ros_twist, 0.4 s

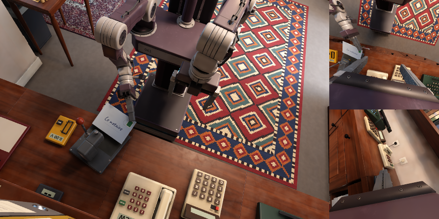R 479 -59 81, 83 51 -25, 33 -9 94, 2. L 452 128 349, 0 0 -100, 0 100 0, 110. Camera 822 94 948, -45 -4 -89, -33 94 13

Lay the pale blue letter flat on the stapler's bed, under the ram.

right_twist: {linear: {x: 0.069, y: -0.020, z: -0.024}, angular: {x: -0.02, y: 0.00, z: -0.02}}
right_gripper: {position: 0.000}
left_twist: {linear: {x: 0.000, y: 0.000, z: 0.000}, angular: {x: 0.00, y: 0.00, z: 0.00}}
left_gripper: {position: 0.110}
